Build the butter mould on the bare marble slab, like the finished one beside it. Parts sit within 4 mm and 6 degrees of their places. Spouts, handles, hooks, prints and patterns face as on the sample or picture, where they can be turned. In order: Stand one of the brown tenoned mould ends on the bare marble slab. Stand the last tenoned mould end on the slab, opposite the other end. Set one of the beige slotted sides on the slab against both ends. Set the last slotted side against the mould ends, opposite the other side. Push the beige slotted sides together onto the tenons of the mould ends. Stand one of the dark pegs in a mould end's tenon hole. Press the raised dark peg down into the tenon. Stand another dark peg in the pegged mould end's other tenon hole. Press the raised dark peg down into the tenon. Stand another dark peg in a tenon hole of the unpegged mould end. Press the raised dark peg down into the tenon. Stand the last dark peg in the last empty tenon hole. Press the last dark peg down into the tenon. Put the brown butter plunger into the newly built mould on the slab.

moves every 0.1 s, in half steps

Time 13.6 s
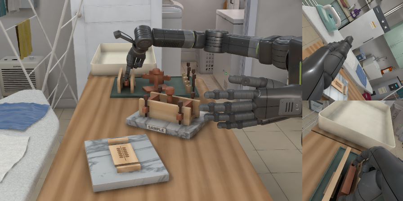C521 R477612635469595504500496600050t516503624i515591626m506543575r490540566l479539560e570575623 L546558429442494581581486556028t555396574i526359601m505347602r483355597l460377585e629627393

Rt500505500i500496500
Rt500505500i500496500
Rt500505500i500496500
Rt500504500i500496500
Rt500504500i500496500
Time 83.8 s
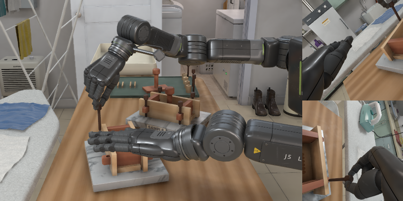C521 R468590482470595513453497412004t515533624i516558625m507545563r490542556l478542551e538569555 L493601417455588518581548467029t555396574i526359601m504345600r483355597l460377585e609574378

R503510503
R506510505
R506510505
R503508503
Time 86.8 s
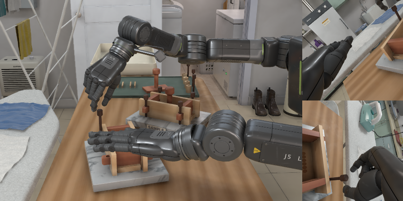C521 R469590482470595513453497412019t515523624i515571625m506543572r490540563l479539558e538569556 L493601417455588518581548467029t555396574i526359601m504345600r483355597l460377585e609574378

R538456557m500501502r500500502
R551468585r500500502
R559478597r500500502
R562486602
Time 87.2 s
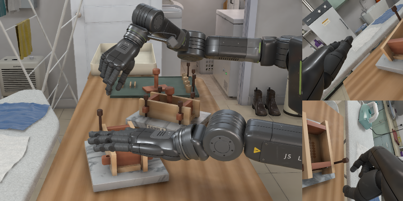C521 R479583498470594512453496412019t515523624i515571625m506544574r490540566l478539559e540569572 L493601417455588518581548467029t555396574i526359601m504345600r483355597l460377585e609574378

R564488602499500498500e525508603
R564492602e533506603
R564492602
R564494602
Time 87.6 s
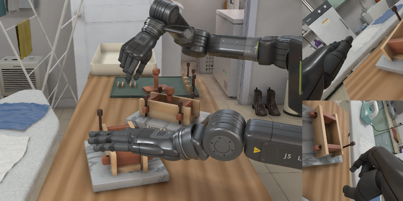C521 R491581518470595512453496412019t515523624i515571625m506544574r490540566l478539559e546571593 L493601417455588518581548467029t555396574i526359601m504345600r483355597l460377585e609574378

R564496600
R564498600
R564496600
R564498600
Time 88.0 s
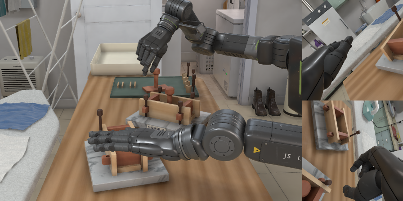C521 R503581537470595512453496412019t515523624i515571625m506544574r490540566l478539559e558573611 L493601417455588518581548467029t555396574i526359601m504345600r483355597l460377585e609574378

R563498598499498498500
R564498600
R563498598
R563500598
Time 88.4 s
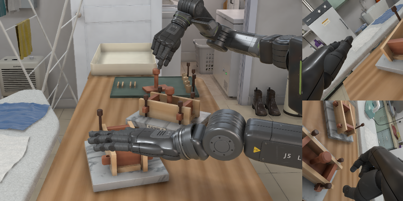C521 R515581556470595511453496412019t515523624i515571625m506544574r490540566l478539559e575572627 L493601417455588518581548467029t555396574i526359601m504345600r483355597l460377585e609574378

R564502600
R564504600499500498500
R564504600
R563506596e632478529
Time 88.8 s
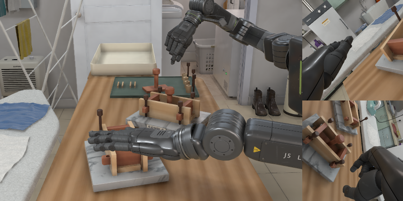C521 R527582576470595511453496412019t515523624i515571625m506544574r490540566l478539559e601568638 L493601417455588518581548467029t555396574i526359601m504345600r483355597l460377585e609574378

R563510596
R563514596
R563518596
R559524591
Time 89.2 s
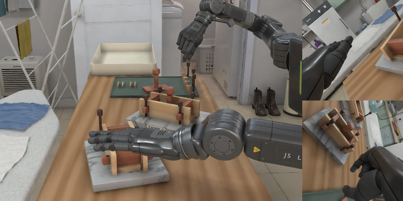C521 R539586595470595511453495412019t515523624i515571625m506544574r490540566l478539559e627565640 L493601417455588518581548467029t555396574i526359601m504345600r483355597l460377585e609574378

R555532584
R543540566
R532544551
R519544530
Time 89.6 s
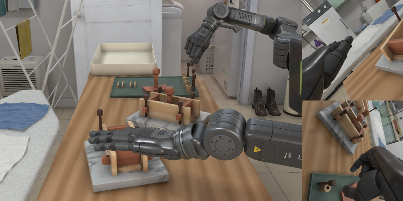C521 R547594608470595511453495412019t515523624i515571625m506544574r490540566l478539559e642566637 L494601418455588518581548467029t555396574i526359601m504345600r483355597l460377585e609574378

R510538514
R503522503
R500508500500500500500
hold
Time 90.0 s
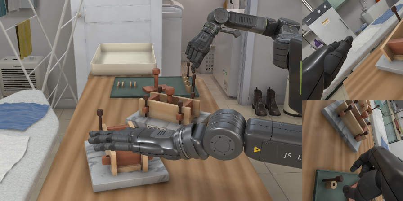C521 R548598609470595511454495412019t515523624i515571625m506544574r490540566l478539559e645567637 L494601417455588518581548467029t555396574i526359601m504345600r483355597l460377585e609574378

hold
hold
L491496519
L481496541500498500500
L468496566
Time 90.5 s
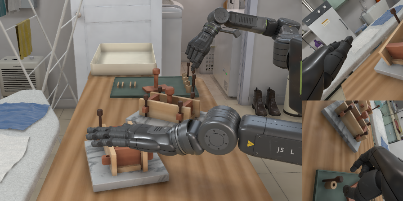C521 R548598609470595511454495412019t515523624i515571625m506544574r490540566l478539559e645567637 L491600422455588518581548468029t555396574i526359601m504345600r483355597l460377585e606573380

L462498581500498500500
L455498593500496500500
L452496602e433486554
L451498607500496500500e429490563
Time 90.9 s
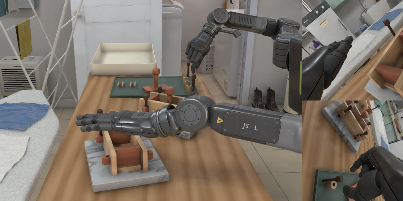C521 R548598609471595511454495412019t515523624i515571625m506544574r490540566l478539559e645567637 L482600441455588517582548469029t555396574i526359601m504345600r483355597l460377585e595571388

L449498607501496502500e429498570
L450498605501496502500e433504575
L450500605500496500500
L450500605500496500500
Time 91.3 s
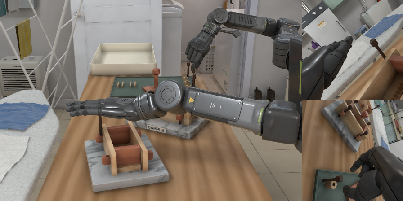C521 R548598609471595511454495412019t515523624i515571625m506544574r490540566l478539559e645567637 L472600462455588516583548471029t555396574i526359601m504345600r483355597l460377585e581571403

L450506605501496502500
L453508600501496502500
L456514595e456506603
L462518583
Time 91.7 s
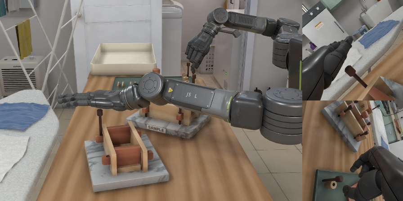C521 R547598609471595511454495412019t515523624i515571625m506544574r490540566l478539559e645567637 L462603482455588515584548473029t555396574i526359601m504345600r483355597l460377585e571573422

L470524566501498502500
L481532539
L491536517501498502500
L499532502
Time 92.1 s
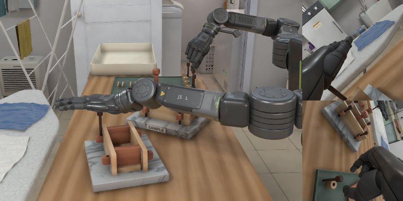C521 R548598609471595511454495412019t515523624i515571625m506544574r490540566l478539559e645567637 L459610490454588514584548474029t555396574i526359601m504345600r483355597l460377585e568576434

L501526498
L501522498500500500500
L501520498
R502498499 L502526499
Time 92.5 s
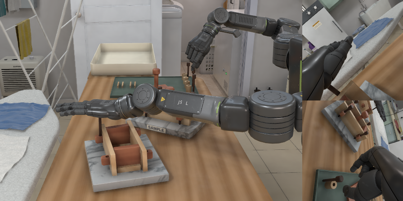C521 R548598609471595510454495412019t515523624i515571625m506544574r490540566l478539559e645567637 L459613489454587514584548474029t555396574i526359601m504345600r483355597l460377585e568579435

L502532499
L500536500
L499534498
L499526498
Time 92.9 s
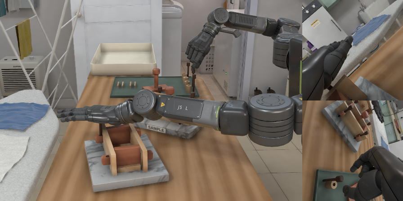C521 R548598609471595510454495412019t515523624i515571625m506544574r490540566l478539559e645567637 L459618490454588514584548474029t555396574i526359601m504345600r483355597l460377585e568581436

hold
hold
hold
R499512496 L499514498
R497524497500498500500 L499522498
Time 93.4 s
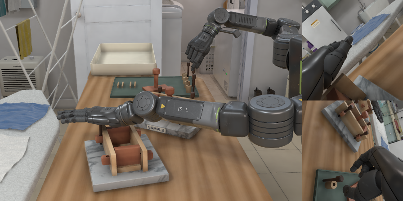C521 R548599609470595510454495412019t515523624i515571625m506544574r490540566l478539559e645567637 L459619490454588514584548474029t555396574i526359601m504345600r483355597l460377585e568582436

R497532497 L501528498
R499530496 L501528498
R501524496
R501516498
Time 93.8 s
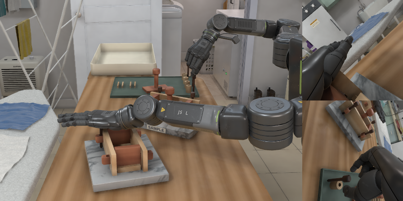C521 R548605608470595510454495411019t515523624i515571625m506544574r490540566l478539559e645568636 L459621490454588514584548474029t555396574i526359601m504345600r483355597l460377585e568584436

R499508498
hold
hold
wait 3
R497500497
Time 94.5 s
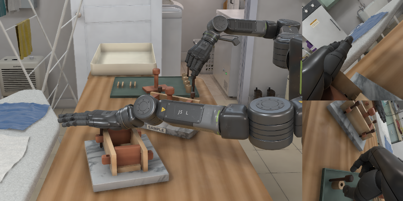C521 R548606608470595510454495411019t515523624i515571625m506544574r490540566l478539559e646568636 L459621490454588514584548473029t555396574i526359601m504345600r483355597l460377585e568584436

hold
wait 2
Rt501503500i500498500
Rt501505500i500496500
Rt500505500i500496500
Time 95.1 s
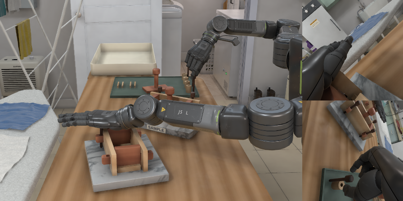C521 R547606608470595510454495411016t515526624i515569625m506544574r490540566l478539559e645568636 L459621490454588514584548473029t555396574i526359601m504345600r483355597l460377585e568584436

Rt500504500i500495500
Rt500504500i500495500
Rt500504500i500495500
Rt500504500i500495500
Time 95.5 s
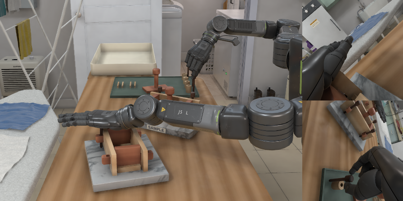C521 R547606608470595510454495411008t515531624i515564625m506544574r490540566l478539559e645568636 L459621490454588514584548473029t555396574i526359601m504345600r483355597l460377585e568584436

Rt500504500i500495500
Rt500504500i501495500
Rt500501499i500498499
Rt500505498i501494498m500500499r500500499l501500499
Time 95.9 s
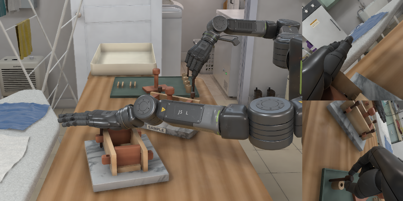C521 R547606608470595510454495411005t515533625i516560626m506544574r490540566l478539559e645568636 L459621490454588514584548473029t555396574i526359601m504345600r483355597l460377585e568584436

Rt501510497i502490497m500500497r500500497l501500497
R498494499t501512497i502490497
R498470499i501490497m500500497r500500497 L499506498e499496502
R497442497t501512496i501489496m500500497r500500497l500500498e489502503 L502494499500500500500e499488498
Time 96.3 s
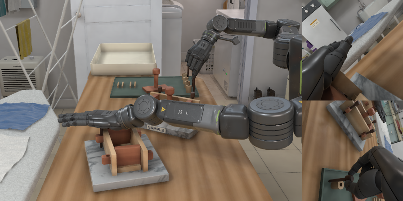C521 R547605608470595510454495411003t515534624i516559625m506544571r490540563l479539557e645567637 L459621490455588514584547474029t555396574i526359601m504345600r483355597l460377585e568583436

R498420492i501488496m500500497l500500498e483500505 L501474498
R495410483i502488496m500500497r500500497l500500498e469496507 L501452496
R484406461m500500497r500501497l501501498 L507430481
R474412437t501512496m500500497l501501498 L518426463
